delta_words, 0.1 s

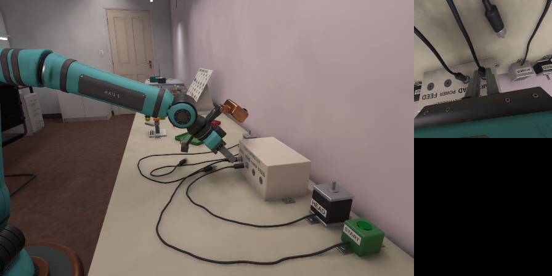R 76 311 725, 66 73 15, -22 0 97, 14. Camera 369, 0 32 95, 100 1 0

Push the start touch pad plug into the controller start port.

R right 13 down 1 away 3 tipright 1 close 14
